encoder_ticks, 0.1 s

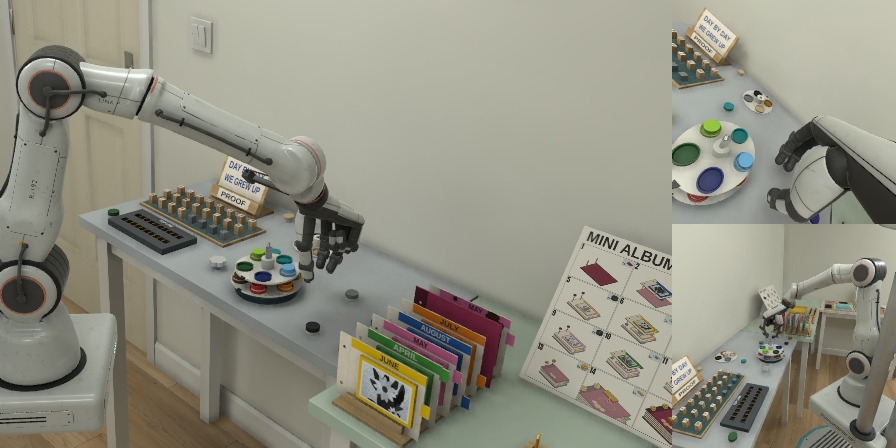R joints 1 4 110 24 54 -85, 589 107 890, 0 -1 -100, 67 74 -1, 40, tips 21 34 177, 34 95 178, 8 95 178, -14 60 84, -31 57 76. Torso joints 341. Base. Camera 333 -1245 1595, 19 90 -40, 98 -17 8
2055,2094,3297,2316,2667,1080,40,21,34,177,34,95,178,8,95,178,-14,60,84,-31,57,76,341,0,0,2048

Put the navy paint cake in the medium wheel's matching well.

2104,2179,3207,2314,2722,991,42,21,34,177,34,97,178,8,99,178,-14,56,89,-30,56,82,341,0,0,2048
